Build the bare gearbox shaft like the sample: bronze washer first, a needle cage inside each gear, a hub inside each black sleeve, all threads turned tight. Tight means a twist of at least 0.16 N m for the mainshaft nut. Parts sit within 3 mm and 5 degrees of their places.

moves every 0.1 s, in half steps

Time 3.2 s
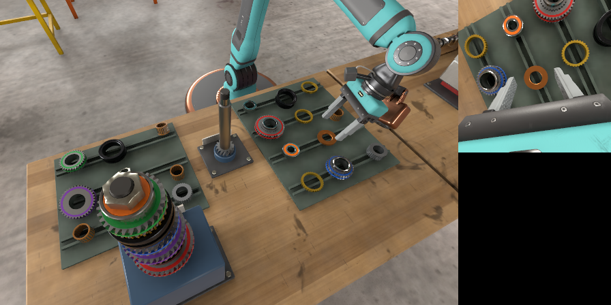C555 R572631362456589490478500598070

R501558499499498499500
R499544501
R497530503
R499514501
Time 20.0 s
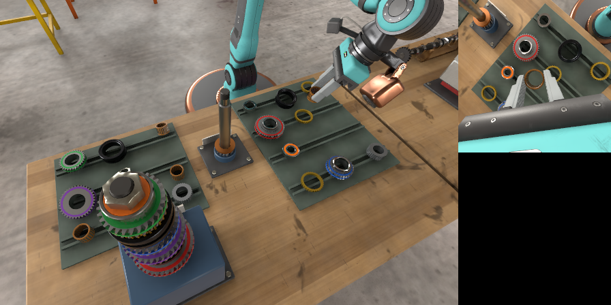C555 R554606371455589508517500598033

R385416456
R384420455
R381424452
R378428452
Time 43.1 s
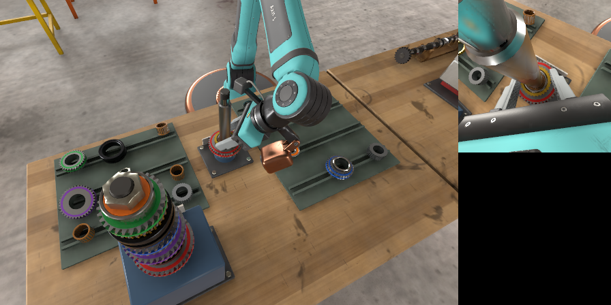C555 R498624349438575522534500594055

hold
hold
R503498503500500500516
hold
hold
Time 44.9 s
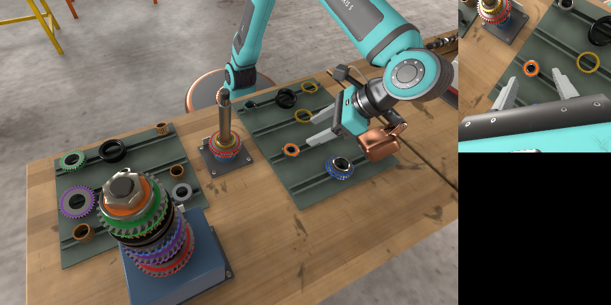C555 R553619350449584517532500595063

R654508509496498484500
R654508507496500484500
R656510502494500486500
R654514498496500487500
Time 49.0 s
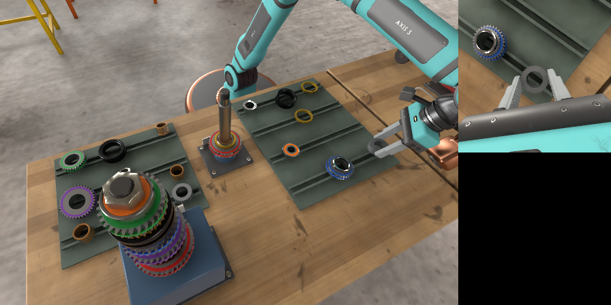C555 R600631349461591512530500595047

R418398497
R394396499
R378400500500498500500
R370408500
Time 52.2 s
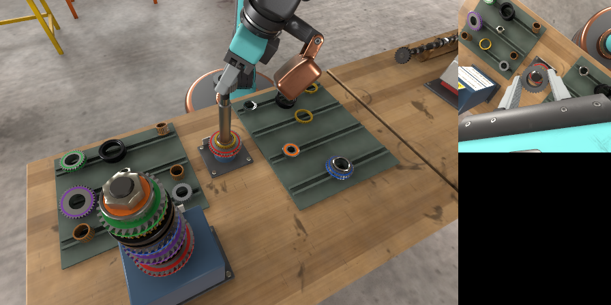C555 R499580349460591511526500597047

R500530503
R501546501501500504500
R500550503
R503548503
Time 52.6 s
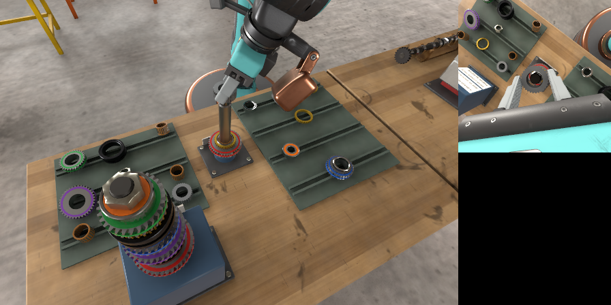C555 R499586349458590511526500597047

R501544504
R503544503
R501554501
R501570501501500510500
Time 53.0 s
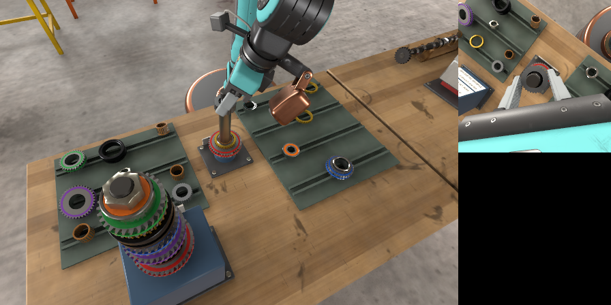C555 R499596349458590511526500597047

R501582501504500521500
R501590501506500528500
R501590501507500530500
R500578503506500525500
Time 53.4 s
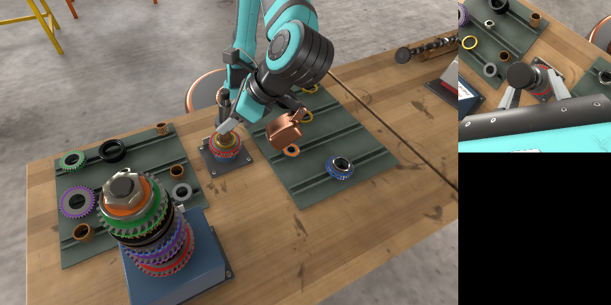C555 R498612349446583515526500596047

R500562503506498520500
R500544503503498511500
R501530501
R501516501500500503500
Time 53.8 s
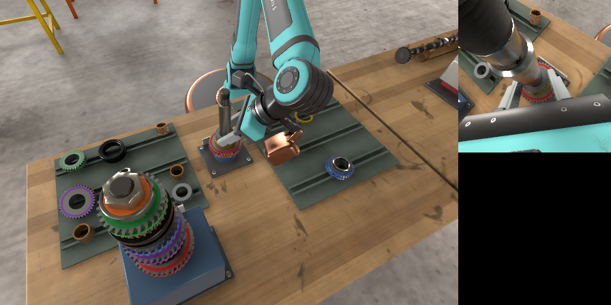C555 R498622349438577516525500597047

hold
hold
hold
R501502501500500500516
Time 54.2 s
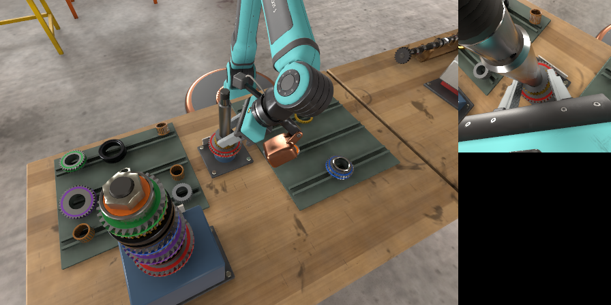C555 R498622349438576516526500597047

hold
hold
hold
R510490504
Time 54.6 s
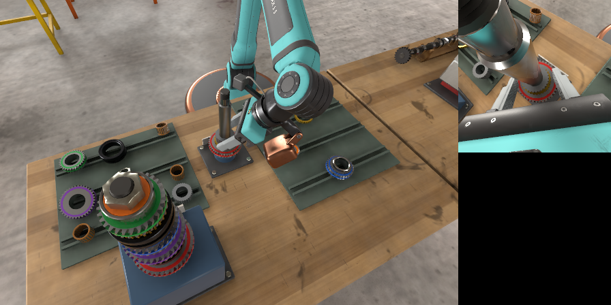C555 R498623349438576516526500597063

R527480501501500499500
R552472507501496496500
R572466515503490494500
R591466539504484490519
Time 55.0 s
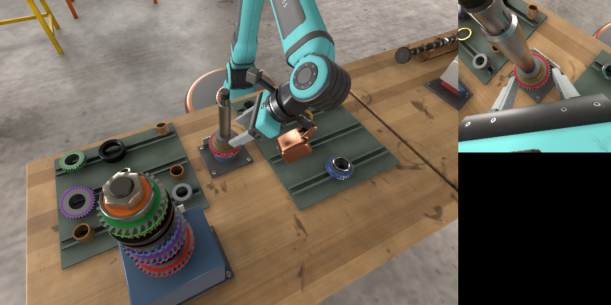C555 R508619350439578515522499598063

R602472568507478487500
R605484593510474484500
R604496611513470482500
R598506620516468482500
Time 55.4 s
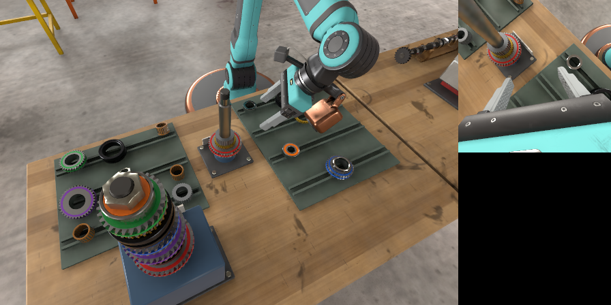C555 R523616363443581511508493599082

R592514626516468482500
R588520627517470483500
R584526628516472484500
R575530617514476489500
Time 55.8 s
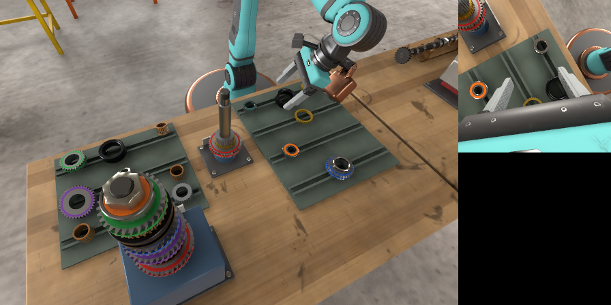C555 R541620387450586508486482597082

R560534599511482491500
R538530569508490494500
R520524540504496496500
R506514517
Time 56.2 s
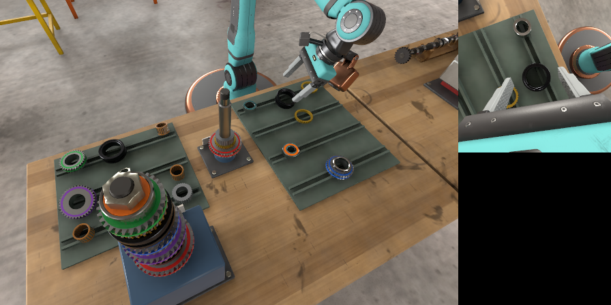C555 R548625398452587508479479596082

hold
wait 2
R500498503
hold
R500508503499500501500
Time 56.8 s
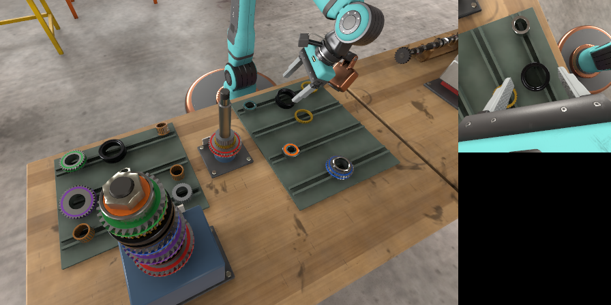C555 R548626399452587509479479596082

R500528503499500504500
R500546506
R497556508
R494550511
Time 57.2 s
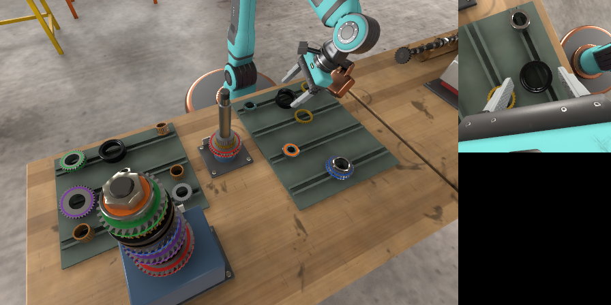C555 R548633399450586508480479596082

R493536510
R496522507
hold
hold
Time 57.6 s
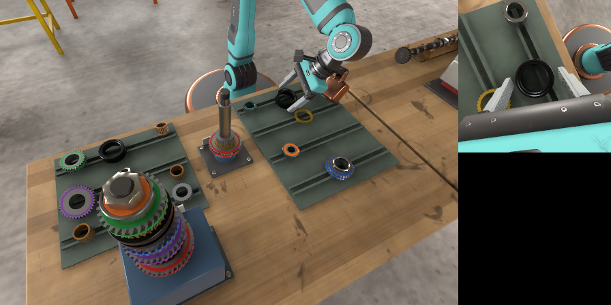C555 R547638401450586508480479596082

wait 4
R497498500
hold
hold
hold
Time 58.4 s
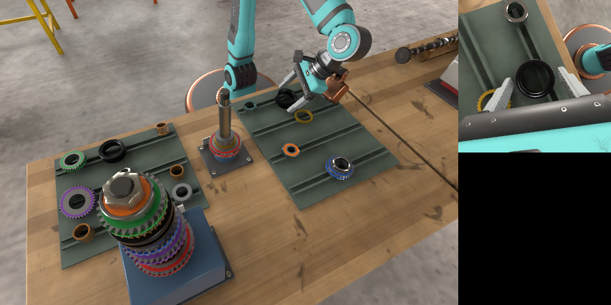C555 R547638400450586508480479596082

R499498501499500501492
hold
R500498503500500500492
hold
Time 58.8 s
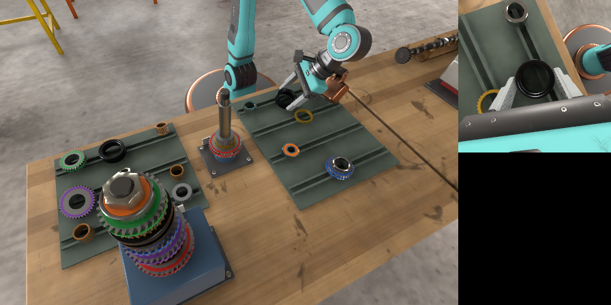C555 R547638400450586508480479596068

R499498501500500500492
hold
R500498500500500500492
hold
R500494500
R497474497
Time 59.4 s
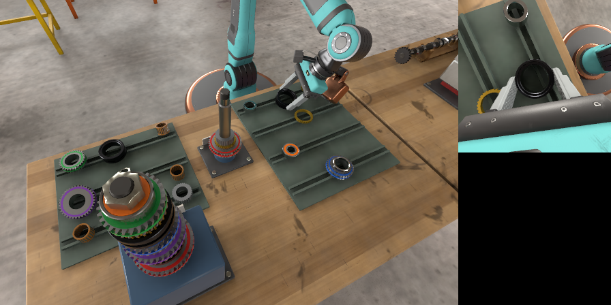C555 R547638400450586508480479596065

R494448492499498499500
R483416480496498499500
R470394468494498497500
R453382451493500496500
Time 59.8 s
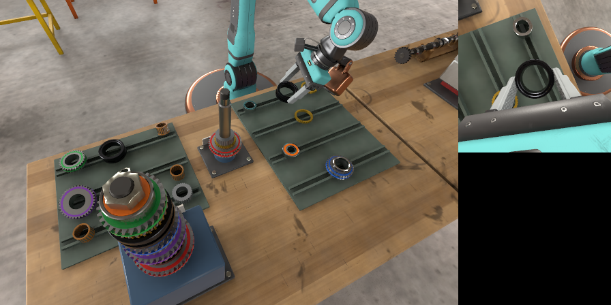C555 R545626397451587506478481596065

R442380439492500494500
R431382428492498494500
R425386422490498493500
R422392420489496494500
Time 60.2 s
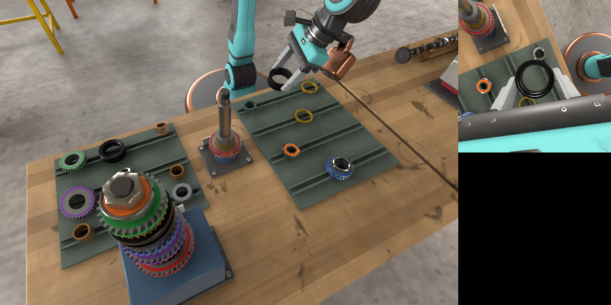C555 R534606385455589502477486596065

R421396415489498494500
R418402413489498494500
R415408410489498494500
R409418407489498494500
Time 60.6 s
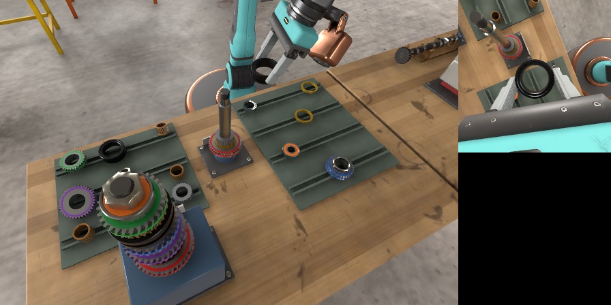C555 R522591372459591497476493597065

R406430404490496496500
R409452410493498496500
R419474420494498497500
R439492442
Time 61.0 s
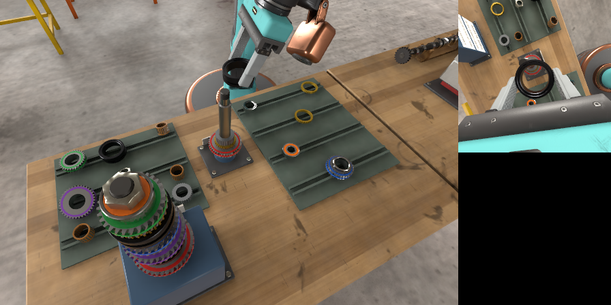C555 R504580354463592491474499597065

R460500461
R482502482
hold
hold
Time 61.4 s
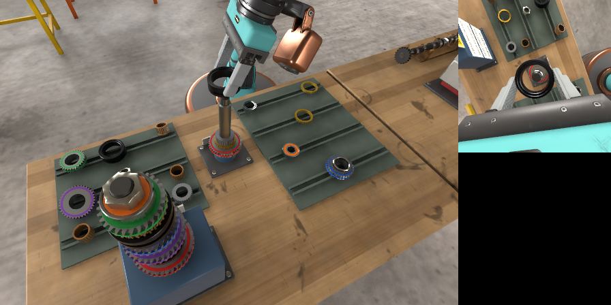C555 R498580348463592490474500597065

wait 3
R503496503
hold
R503496503
hold
hold
R501514504
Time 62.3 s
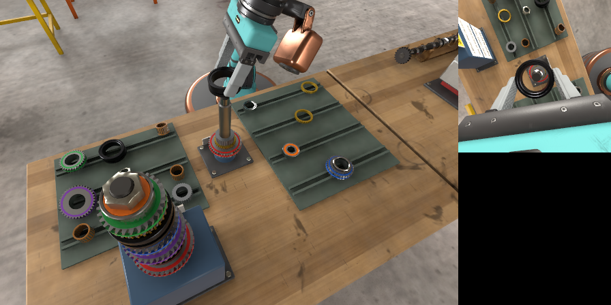C555 R499580349463592490474500597065

R504530504499500501500
R504546504
R503552503
R500558503
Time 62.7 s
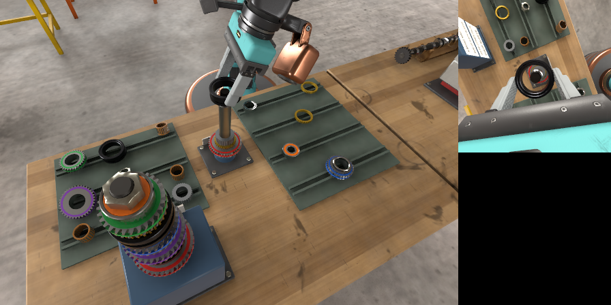C555 R499588349462592490474500597065

R500566503
R501576504497500506500
R501584504494500514500
R501588504492500525500
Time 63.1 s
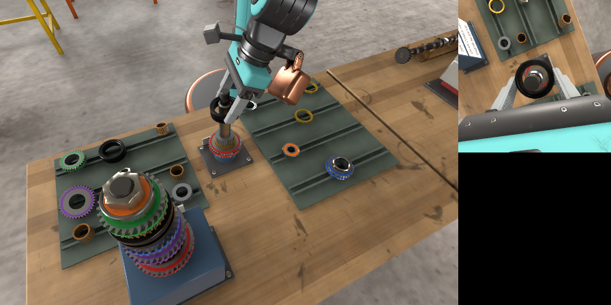C555 R499599349461591489474500597065

R500586503492500531500
R501576501492500531500
R501560501493500524500
R501546501494498520500
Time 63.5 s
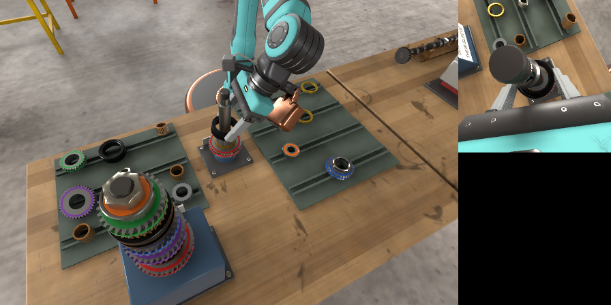C555 R499614349445582485474500597065

R500536503496498516500
R500532503497500511500
R500526503
R500516503499500501500
